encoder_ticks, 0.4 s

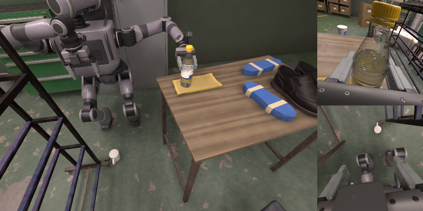R joints 118 -4 -89 69 -63 98 -104, 399 60 872, 0 0 -100, 0 -100 0, 94. L joints 88 124 -90 119 140 -14 130, 389 537 848, 98 -9 -19, -9 -100 1, 62. Torso joints 112. Camera 1018 329 1238, -70 6 -71, 13 99 -5
3389,2002,1030,2839,1328,3164,860,94,3044,3457,1027,3398,3640,1894,3526,62,112

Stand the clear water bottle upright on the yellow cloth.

3389,2002,1030,2838,1328,3164,860,94,3060,3455,1013,3392,3642,1885,3515,88,112
